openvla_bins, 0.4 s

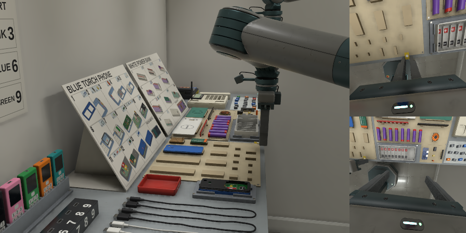R 357 -188 1390, 1 97 25, 31 -24 92, 128. L 282 77 1179, 1 97 26, 21 -25 94, 15. Base. Camera 412, -1 -97 -26

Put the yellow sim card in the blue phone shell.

128 128 128 128 128 128 255 97 137 59 128 128 128 25 128 128 128
